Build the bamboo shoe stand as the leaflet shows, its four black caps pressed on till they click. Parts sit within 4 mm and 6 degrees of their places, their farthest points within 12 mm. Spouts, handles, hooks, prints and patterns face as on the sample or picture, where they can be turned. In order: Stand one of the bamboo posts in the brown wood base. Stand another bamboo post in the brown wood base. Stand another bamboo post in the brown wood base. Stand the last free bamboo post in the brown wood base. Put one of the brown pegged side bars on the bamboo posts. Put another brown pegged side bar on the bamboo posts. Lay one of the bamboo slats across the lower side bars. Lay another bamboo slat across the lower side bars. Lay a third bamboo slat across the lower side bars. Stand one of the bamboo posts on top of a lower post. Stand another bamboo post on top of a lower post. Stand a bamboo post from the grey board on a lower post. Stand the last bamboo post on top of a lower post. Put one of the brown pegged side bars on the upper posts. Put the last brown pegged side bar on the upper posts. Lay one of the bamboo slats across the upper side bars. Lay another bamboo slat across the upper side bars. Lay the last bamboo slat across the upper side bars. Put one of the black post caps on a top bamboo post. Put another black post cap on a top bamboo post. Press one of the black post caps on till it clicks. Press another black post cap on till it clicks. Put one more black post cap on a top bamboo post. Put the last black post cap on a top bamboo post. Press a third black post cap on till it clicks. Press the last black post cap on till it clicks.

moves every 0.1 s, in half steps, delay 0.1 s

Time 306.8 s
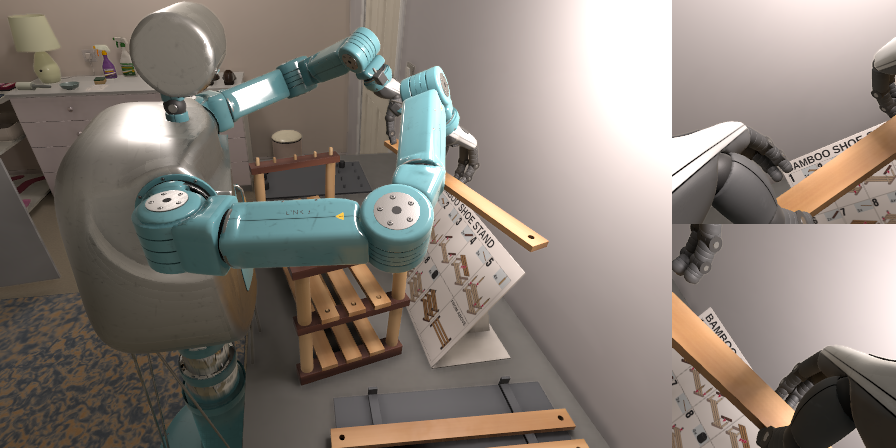C534 R560593432501600500591500542031t517523625i522569625m505570626e519573357 L541585471507599485409500458046t515484625i521423626m504423625e475564524

hold
B497501500
B491505498
L498498499 B481509496
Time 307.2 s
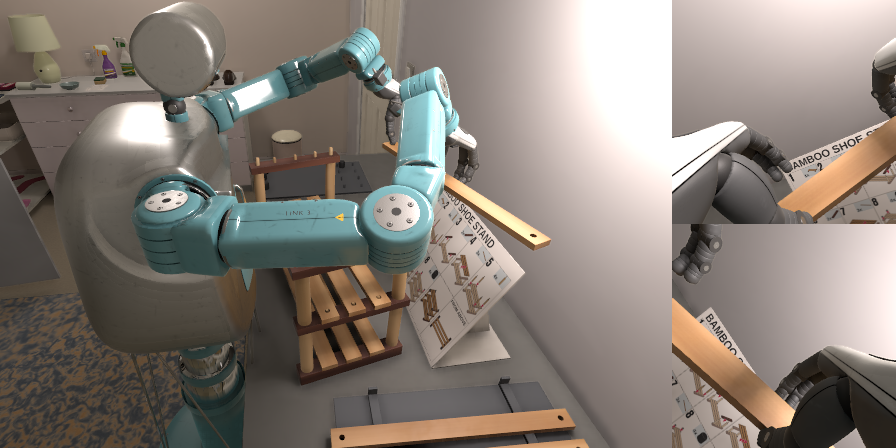C534 R560594432500600500591500542031t516523625i522569625m505570625e519573356 L541585471507599485409500458046t515484625i521423626m504423625e474564524

R494496501500500500500 B471514495
B463518494
B456522492
R499498502 B450525491
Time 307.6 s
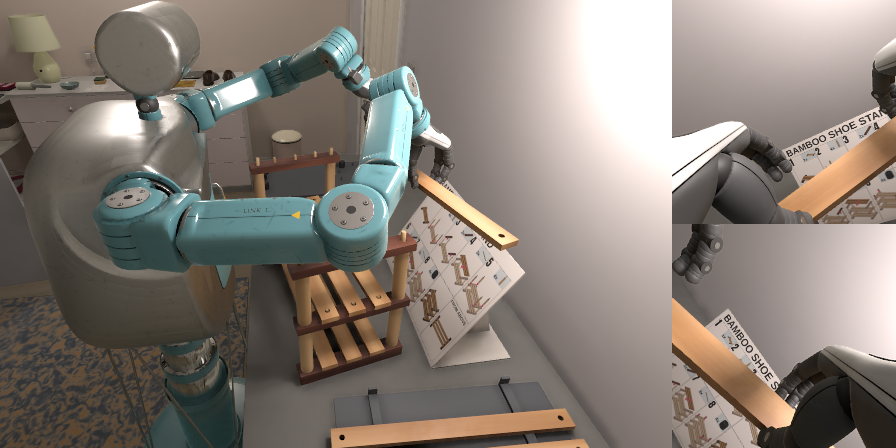C534 R545594433500600500591500541031t516523625i522569625m505570625e505573358 L527585472507599485408500460046t515484625i521423626m504423625e463563526

B445527491
B442528490
B441528490
B443528490
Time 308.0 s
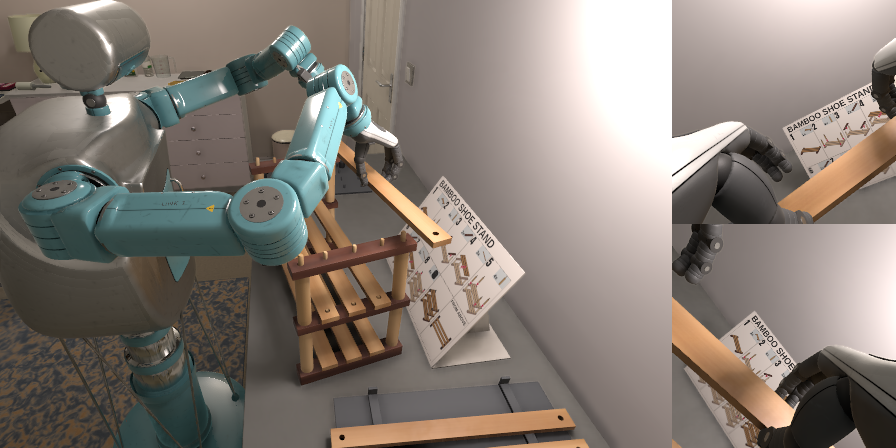C534 R518593435500600500593500538031t516523625i522569625m505570625e477573361 L501585475506599484407500463046t515484625i521423626m504423625e440563530

B445527490
B449526491
B454523492
B461519493
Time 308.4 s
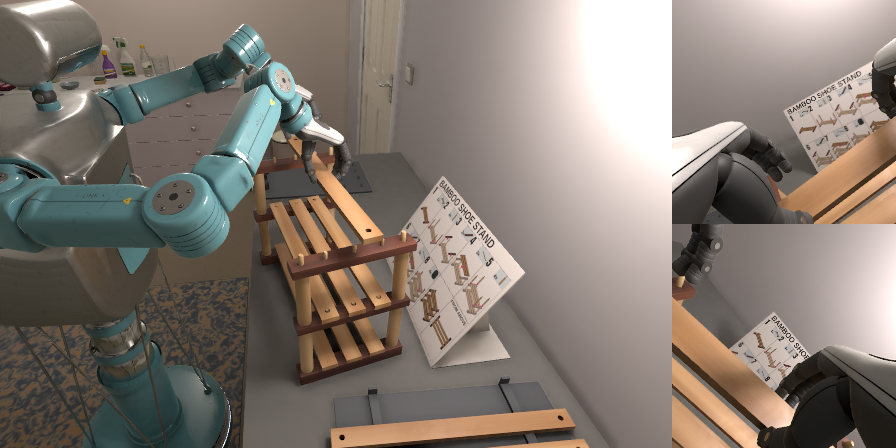C534 R492593438501600500594499535031t516523625i522569625m505570625e449573365 L476585478506599484406500465046t515484625i521423626m504423625e417564535

B469515495
B478510496
B488506498
hold
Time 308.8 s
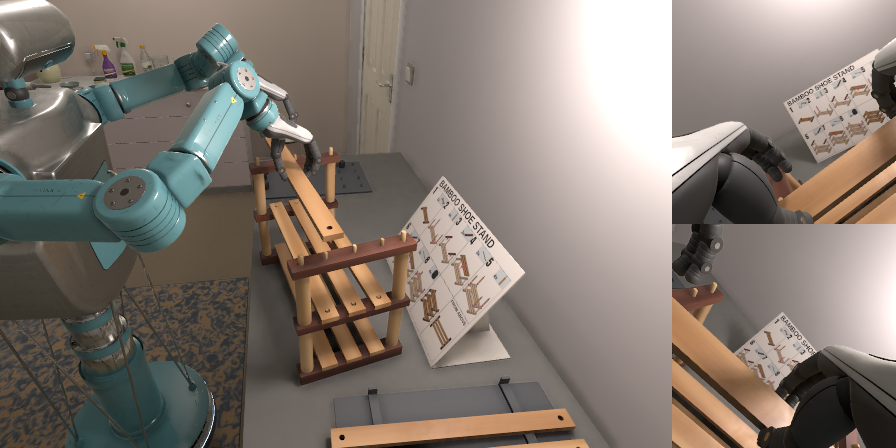C534 R478593440501600500594499534031t516523625i522569625m505570625e432573368 L464585480506599484406500467046t515484625i521423626m504423625e403564539

hold
hold
hold
hold
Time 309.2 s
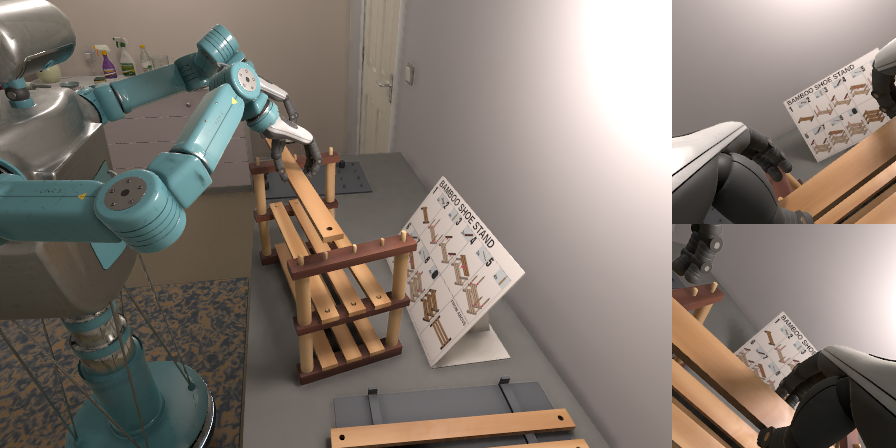C534 R479594440500600500594500534031t516523625i522569625m505570625e431573368 L464585480506599484406500467046t515484625i521423626m504423625e402564539

hold
hold
hold
Rt503529491i498482495m500489496
hold
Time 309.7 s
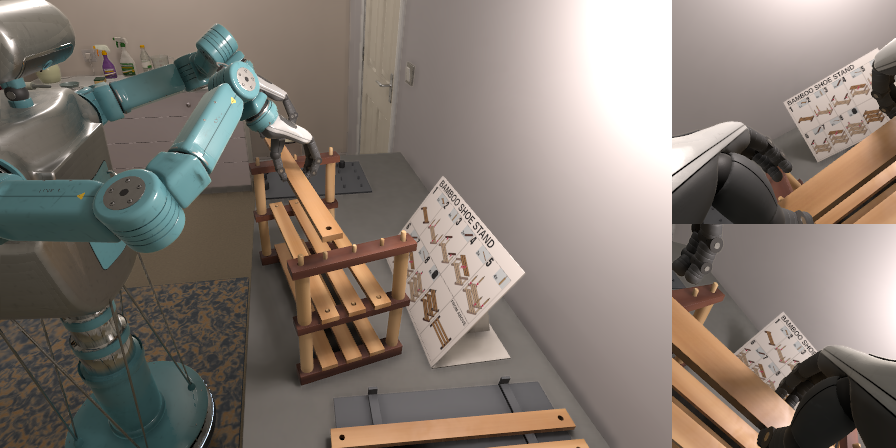C534 R479593440500600500594500534031t516523625i522569625m505570625e431573368 L464585480506599484406500467046t515484625i521423626m504423625e402564539

hold
R500504500 L500506500
R497510500 L500512500
R497518500500502500500 L500526500
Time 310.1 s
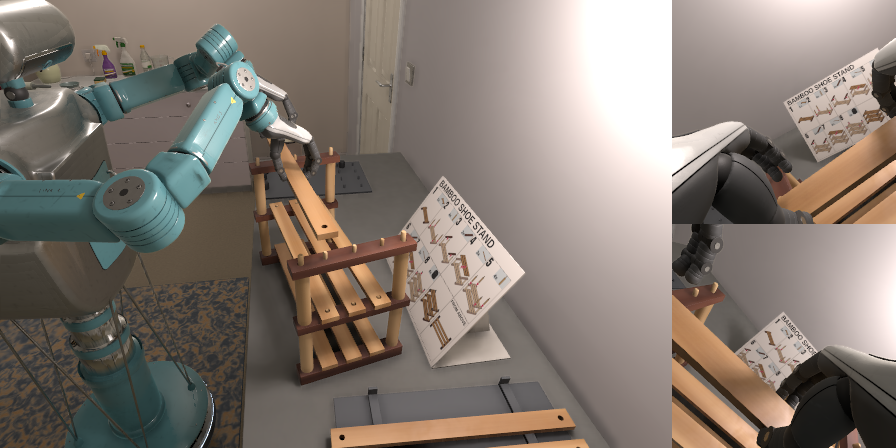C534 R479594440500600500594500534031t516523625i521569626m504569625e431573368 L464585480506599484406500467046t515484625i521423626m504423625e402564539

R497522500 L500538500500502500500
R497522500500502500500 L502546501
R500520500 L500548500
R500516500 L500546500
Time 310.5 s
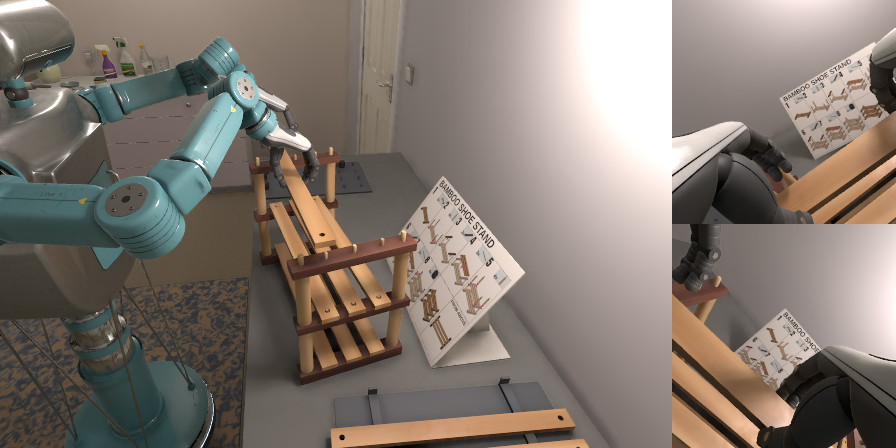C534 R478598440500600500595500533031t516523625i521569626m504569625e431576367 L464593480505599484405500468046t515484625i521423626m504423625e402568540

R500512500 L500540500
R500506500 L500526500
hold
hold
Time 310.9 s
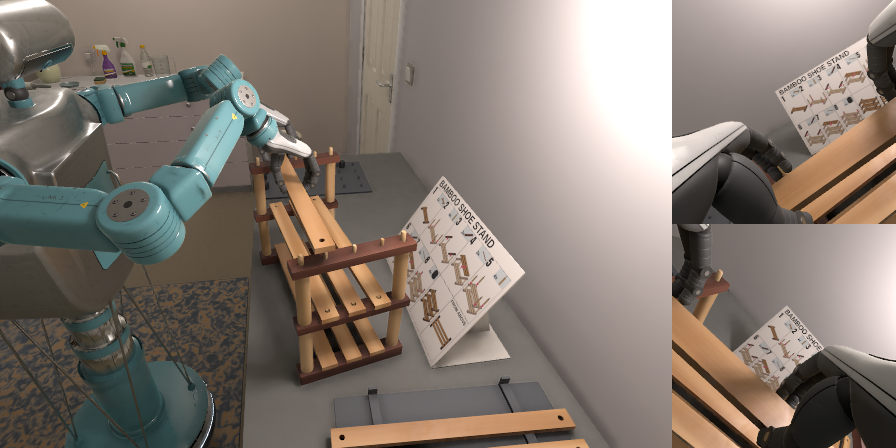C534 R478601440500600500595500532031t516523625i521569626m504569625e431578367 L464601480505599484405500468046t515484625i521423626m504422625e402573542

L499500502
Lt500497500i500502500m500502500
L500500500t500493500i500505500m500505500
Rt501529491m500490496 Li500505500
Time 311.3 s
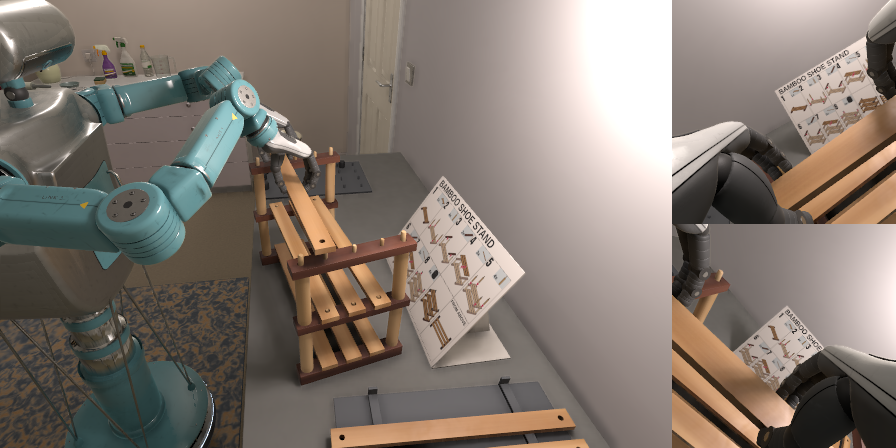C534 R478601440500600500595500532031t516523625i521569626m504569625e431578367 L464601481506599484405500468044t515483625i521423626m504423625e402573542

R498500499 Lt500495500i500506500m500505500
Lt500496500i500506500m500505500
Lt500501500i500501500m500505500
Lt500492498i500505499m500502499
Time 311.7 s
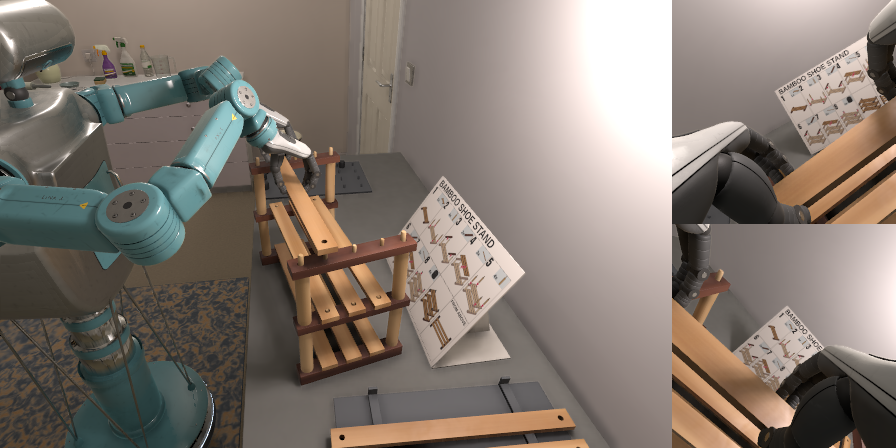C534 R478601440500600500595500532031t515523625i521569626m504570625e431578367 L464601480505599484405500468034t515478625i521429626m504429626e402573542

Lt501481495i499511497m500504498
Lt502471491i499517495m500507497
Li499517495m500508497
Lt503473492i499518495m500509497
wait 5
R499500502t503531489i500480494m501488496 L499502502t503470490i500520494m500510497
R500504503t503532489i500479494 L499504502
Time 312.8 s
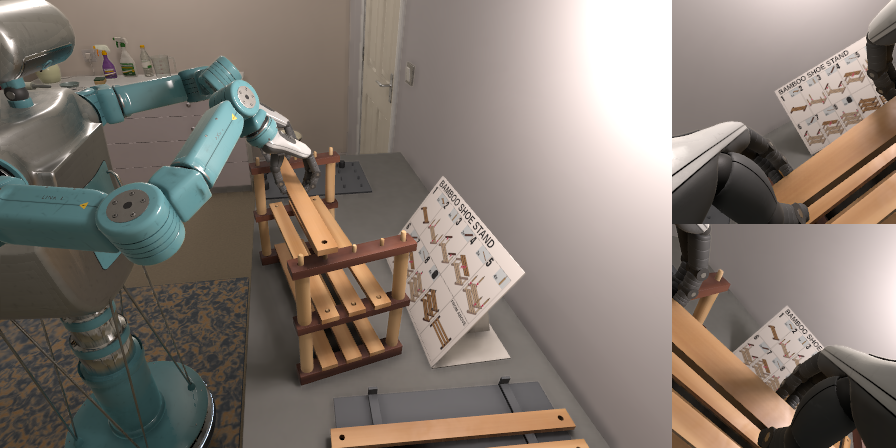C534 R478601440500600500595500532031t515523625i521569626m504570625e431578367 L464601480506599484405500468031t515476624i521430625m504429625e402573542

R500510503499498502500 L496508502500498500500i500521494
R499510502 L497510500
R499510502 L499510502
R499510502 L500510500
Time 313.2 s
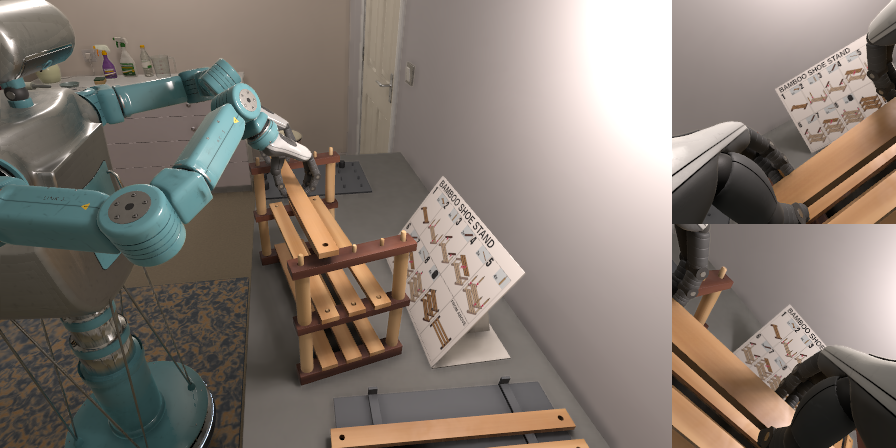C534 R478603440500600500594500533031t516523625i522569626m505570625e431579367 L463603481506599484406500467031t515476624i522430625m504429625e402574542

R499510502 L500510500
R500510500 L498510499
R500510500 L498510499
R500510500 L498510499
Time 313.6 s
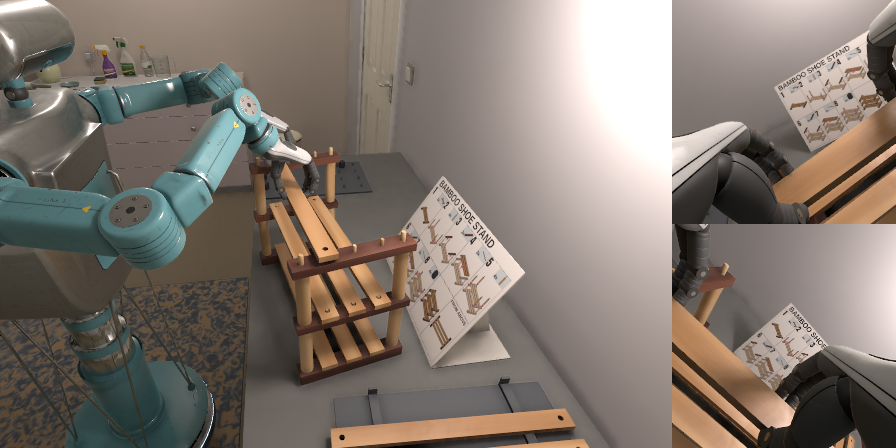C534 R478606440500600500594500533031t516523625i522569626m505570625e431580367 L463605481506599484406500467031t515476624i522430626m504429625e401575543

R500510500 L498510499
R499510502 L498510499
R499510502 L498508499
R500512500 L498508499
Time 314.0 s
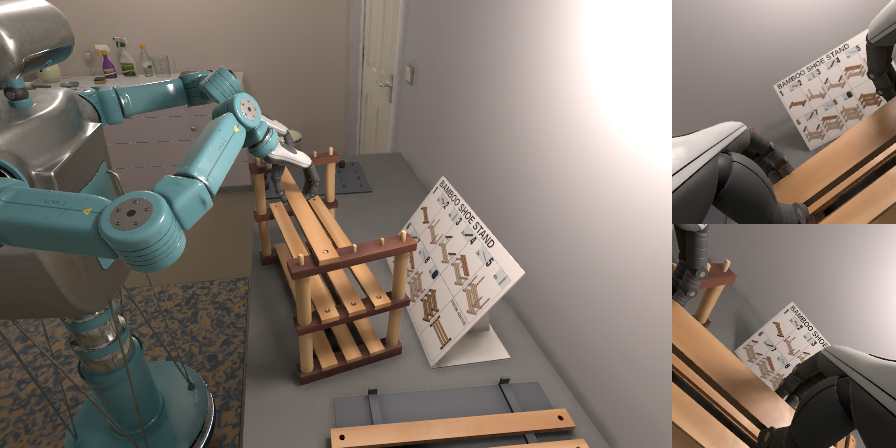C534 R478607440500600500594500533031t515523625i522569626m505570625e431581366 L463607481506599484406500467031t515476624i522430626m504429625e401576543

R500514500 L500508500500500503500
R500516500 L500510500e500496500
hold
hold
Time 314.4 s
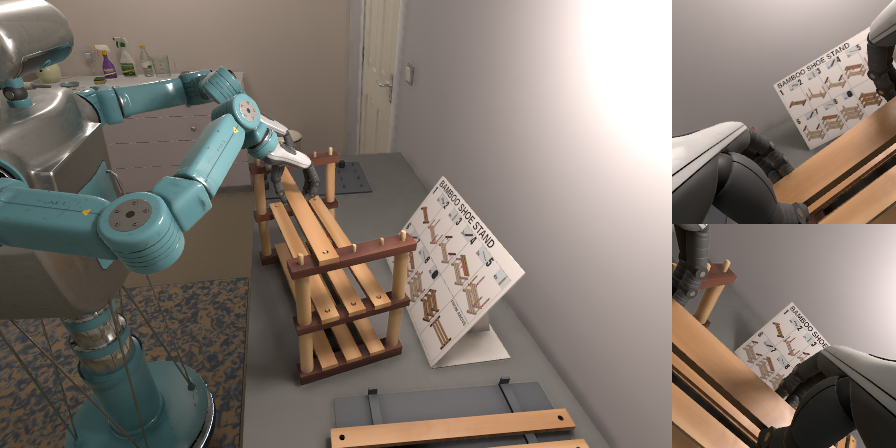C534 R478608440501600500594499533031t516523625i522569626m505570625e431581366 L463607481506599484406500466031t515476624i522430626m504429625e401575543

R500510500t502526492i499483495m500491497 L500506500t502475492i499517495m501508497
R500506500t501510498i499494499m500496499 L500504500t501490498i499506499m500503499
R500502500t500499500i500501500m500501500 L500502500t500501500i500499500m500499500
R500500500t500499500 L500500500t500501500i500499500
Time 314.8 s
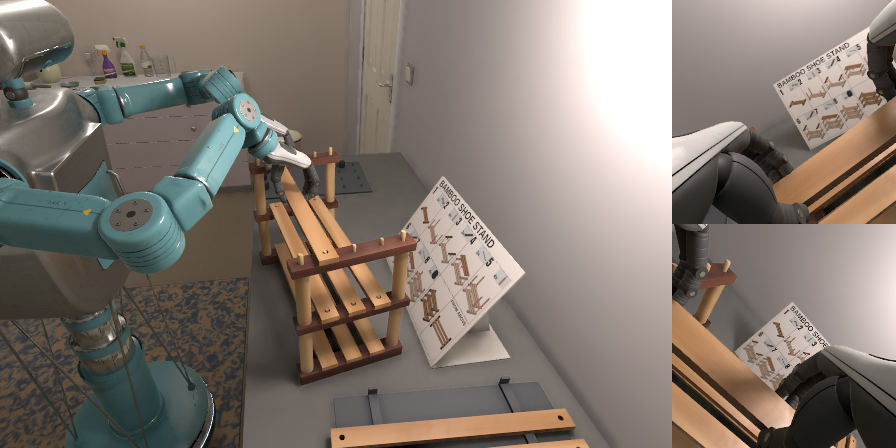C534 R478607441500600500594500533032t516522625i522569626m504570625e431581366 L463607481505599484406500466032t515476624i521429626m504429625e401575543

Rt500499500i500502500m500502500 Lt500502500i500498500m500498500
R500496500t500498500i500502500m500502500 Lt500502500i500498500m500498500
R500476500t500495500i500505500m500505500 L500496500t500505500i500495500m500495500
R500452497i500505500m500505500 L500492500i500497500
R489444485500492500500t500497500m500503500 L500488500t500503500m500498500
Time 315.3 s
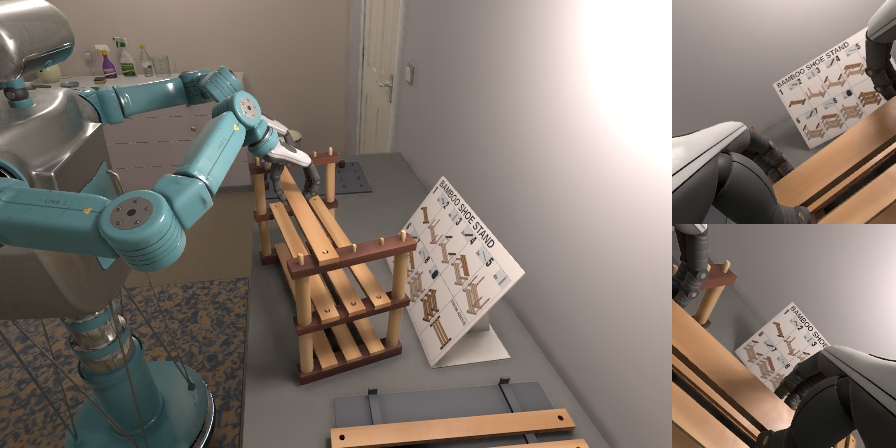C534 R478605440500600500594500533039t516519625i522573626m504573625e431580367 L463607481505599484406499467039t515480624i522426626m504426625e401575543

R478448469500484500500t500500499i499501500 L500486500
R470468453502474501500t500501500e485488442 L500484500m500501500
R465486445502466501500 L500482500
R461498437500462500500i500500499 L500480500
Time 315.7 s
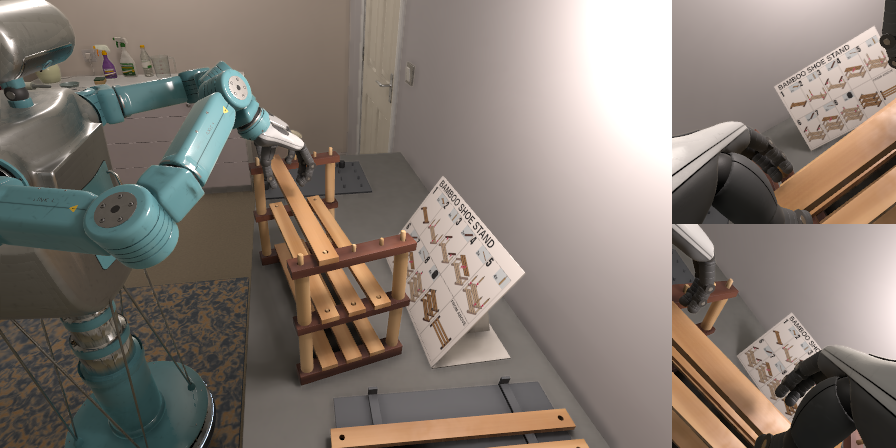C534 R474595435500600500590500543044t516517624i521576626m504576626e429576360 L463604481505599484406499467044t515482624i522424626m504423625e401574542

R460502436500460500500 L502478501
R457510437499460502500 L503478502
R458522435499462502500 L505476506
R458540435499462502500 L509476509
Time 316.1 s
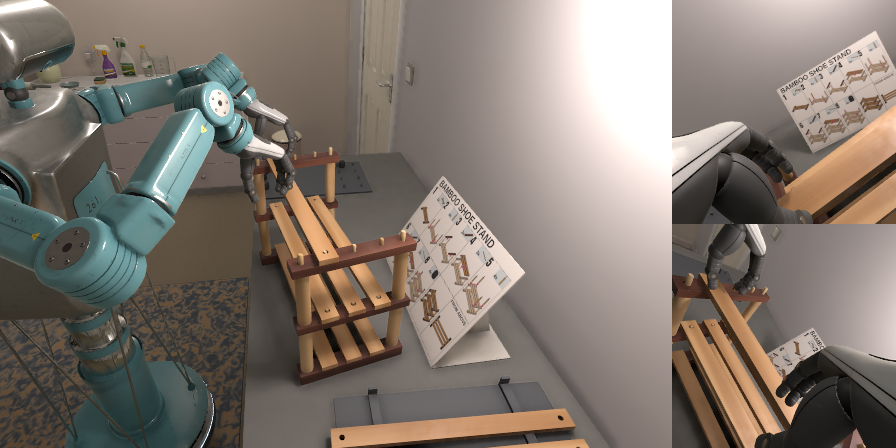C534 R465596421500600500574500567044t516518625i521576625m504576626e423580344 L463599481505599484406499467044t515483624i522424626m504424625e402571542

R459558438500464503500 L513478512
R464576447500468503500 L517484515
R471592454500472500500 L519490518
R475600460500476500500 L520494520
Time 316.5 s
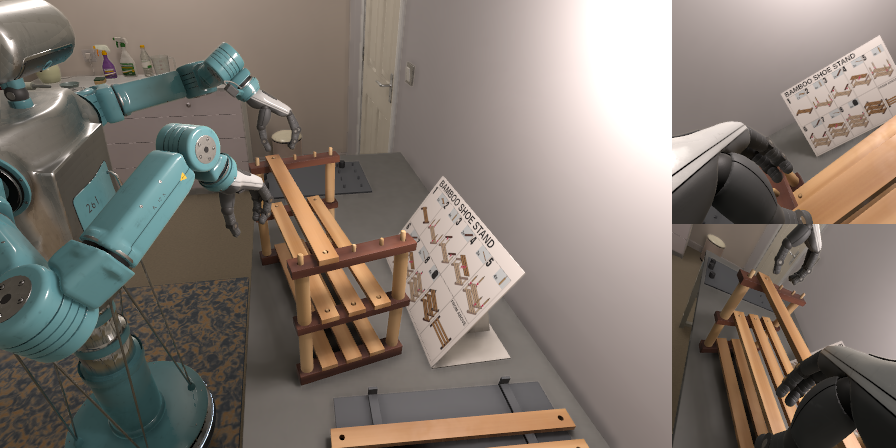C534 R456607408500600500554500584044t516518625i521576625m504576626e412587330 L466595484505599484406499467044t515483624i522424626m504424625e401569542

R475602462499478502500 L520496520
R475602462499478502500 L520496517
R477602464500478500500e457516474 L520498517
R475602462500478500500e460510476 L518498516
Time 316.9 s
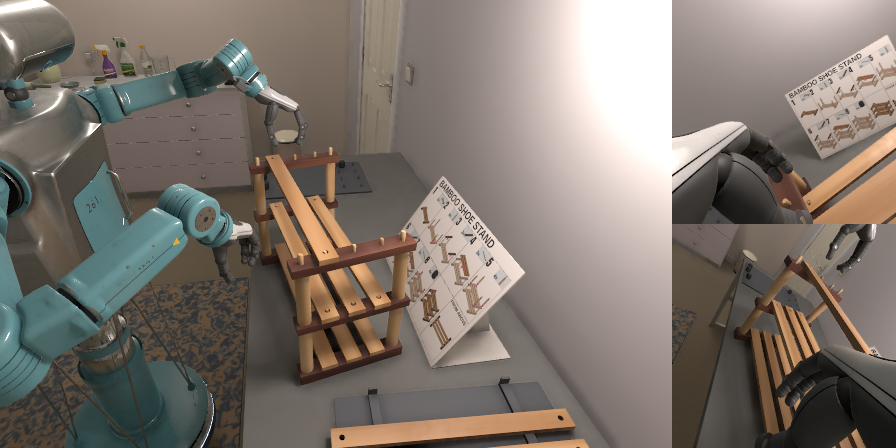C534 R451629400500600499538501592044t516518625i521576625m504576626e401593322 L470593488505599484406499467044t515483624i522424626m504424625e401569542

R475602462500478500500 L514498515
R477602464500478500500 L513498512
R477600464500478500500 L512498511
R476598465500478500500 L510500510
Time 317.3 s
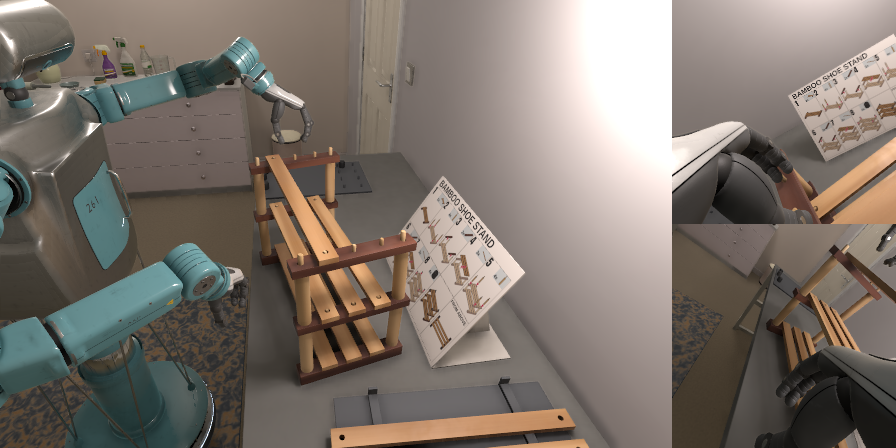C534 R446651392500600500523500597044t516518625i521576625m504576626e393596318 L473593491505599484406499467044t515483624i522424626m504424625e401569542

R476594468500480500500 L509500509
R482576474500484500500 L507500507
R487554481500488500500 L505500504
R494528488 L503500502
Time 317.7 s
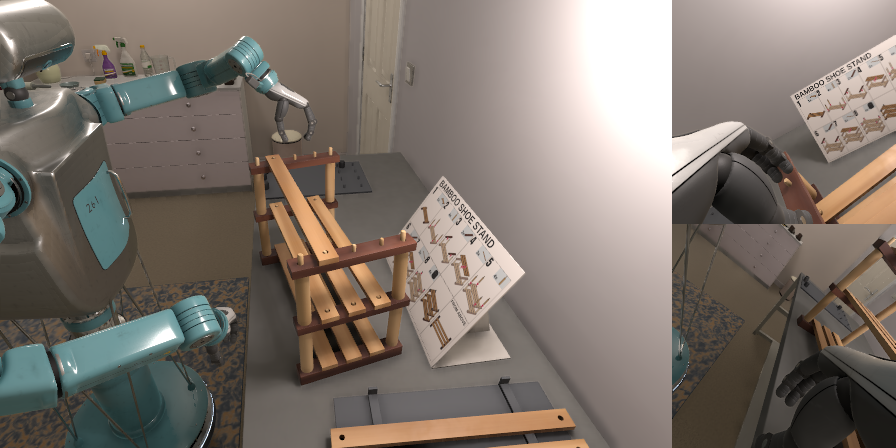C534 R441671385500600500509500600044t516518625i521576625m504576626e390601318 L475593493505599484406499467044t515483624i522424626m504424625e401569542

R498508496498498499500
hold
hold
hold
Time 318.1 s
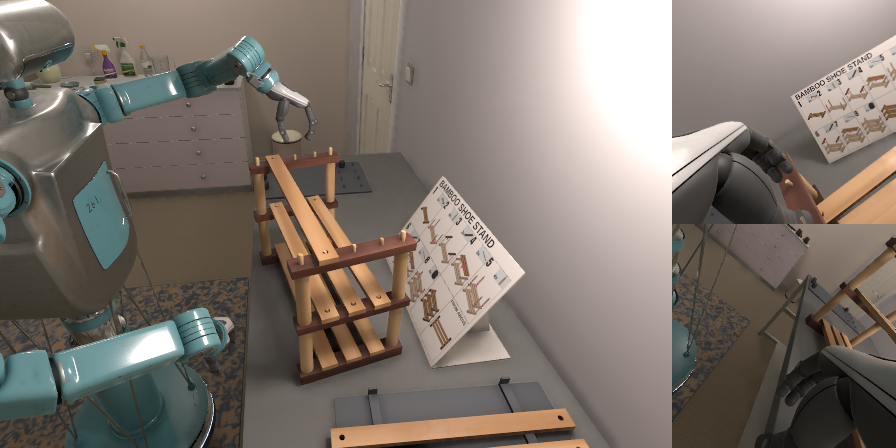C534 R440674384500600499506500600044t516518625i521576625m504576626e390602318 L476593493505599484406499466044t515483624i522424626m504424625e401569542

B504496501
B510490503
B517483505
B524476507
